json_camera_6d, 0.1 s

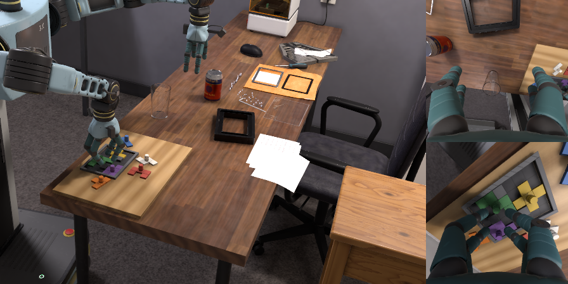R -322 42 1556, -10 85 52, 79 -25 56, 26, tips 19 -21 131, 19 21 131, -19 20 131, -19 -21 131. L -58 -268 1752, -10 85 51, -17 49 -85, 112, tips 19 66 131, 19 -66 131, -19 -66 131, -19 66 131. Base. Camera 1659, 9 -86 -51
{"right": {"position": [-0.322, 0.042, 1.556], "rotation": [-0.609, -0.470, 0.639, 0.786, -0.255, 0.563], "gripper": 0.026, "thumb": [0.019, -0.021, 0.131], "index": [0.019, 0.021, 0.131], "middle": [-0.019, 0.020, 0.131], "ring": [-0.019, -0.021, 0.131]}, "left": {"position": [-0.058, -0.268, 1.752], "rotation": [0.980, 0.170, -0.098, -0.171, 0.490, -0.855], "gripper": 0.112, "thumb": [0.019, 0.066, 0.131], "index": [0.019, -0.066, 0.131], "middle": [-0.019, -0.066, 0.131], "ring": [-0.019, 0.066, 0.131]}, "base": [0.000, 0.000, 0.000]}

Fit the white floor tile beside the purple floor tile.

{"right": {"position": [-0.313, 0.027, 1.549], "rotation": [-0.658, -0.454, 0.602, 0.746, -0.282, 0.603], "gripper": 0.026, "thumb": [0.019, -0.021, 0.131], "index": [0.019, 0.021, 0.131], "middle": [-0.019, 0.021, 0.131], "ring": [-0.019, -0.021, 0.131]}, "left": {"position": [-0.059, -0.268, 1.752], "rotation": [0.980, 0.170, -0.099, -0.171, 0.490, -0.855], "gripper": 0.112, "thumb": [0.019, 0.066, 0.131], "index": [0.019, -0.066, 0.131], "middle": [-0.019, -0.066, 0.131], "ring": [-0.019, 0.066, 0.131]}, "base": [0.000, 0.000, 0.000]}
